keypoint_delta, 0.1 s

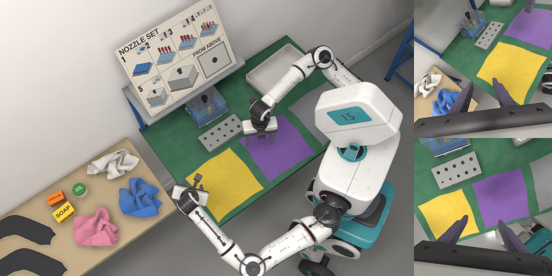R 69 1582 795, 0 100 0, 99 0 11, 87. L -206 1596 621, -5 82 57, 96 20 -21, 55. Base. Camera 1763, -8 88 46, 100 9 0

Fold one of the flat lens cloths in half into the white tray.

R490514495504499516495500486 L502507511505511476509511491
